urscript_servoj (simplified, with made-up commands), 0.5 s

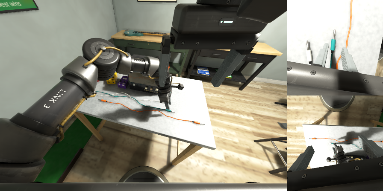R joints 158 19 -97 118 -66 64 -161, 300 -101 422, 0 0 -100, 0 100 0, 110. L joints 103 -15 -117 68 -45 30 -108, 507 -160 65, -13 -32 -94, -92 39 0, 32. Torso joints 674. Base. Camera 130 0 551, 69 0 -72, 0 -100 0
right: servoj([2.7605, 0.3361, -1.6982, 2.0546, -1.1519, 1.1098, -2.8101])
right: rq_move(0)
left: servoj([1.7933, -0.2604, -2.0437, 1.1934, -0.7865, 0.5300, -1.8933])
left: rq_move(182)
set_torso([0.674])
set_base([0.000, 0.000, 0.0000])

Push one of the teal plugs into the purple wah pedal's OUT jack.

right: servoj([2.7601, 0.3350, -1.6989, 2.0533, -1.1521, 1.1097, -2.8110])
left: servoj([1.7489, -0.2620, -2.0458, 1.1875, -0.7812, 0.4708, -1.8462])
